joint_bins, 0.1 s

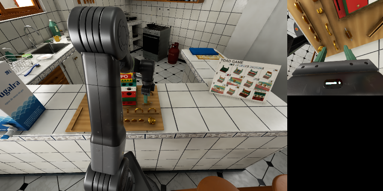R joints 42 30 90 0 59 96, 358 -354 156, 1 0 -100, 67 -74 0, 58. Torso joints 538. Base. Head -32 42. Camera -98 -46 675, 63 -39 -67, -53 -85 0

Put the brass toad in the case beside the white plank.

133 127 141 126 117 108 133 128 128 128 128 128 128
